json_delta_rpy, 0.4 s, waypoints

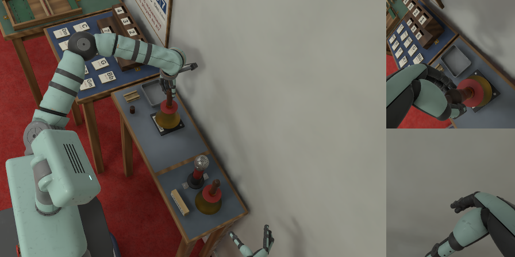R 542 -250 372, 20 93 -31, 98 -20 6, 81, tips 13 -10 103, 18 89 104, 3 90 105. L 542 358 206, 8 -44 -89, 17 -88 45, 28, tips 14 -19 104, 18 -60 105, 3 -60 105. Base. Camera 167 -432 1416, 28 44 -85, 92 -36 12

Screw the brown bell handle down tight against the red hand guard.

{"right": {"position": {"x": 0.0, "y": 0.3, "z": 0.1}}, "left": {"position": {"x": 2.4, "y": 0.7, "z": -0.6}, "rotation": {"roll": -0.1, "pitch": -0.4, "yaw": -50.3}, "grip": 0.14, "thumb": {"thumb_x": 0.0, "thumb_y": -15.9, "thumb_z": -4.0}, "index": {"index_x": 0.0, "index_y": 10.5, "index_z": -2.5}, "middle": {"middle_x": -0.1, "middle_y": 5.6, "middle_z": -2.0}}}
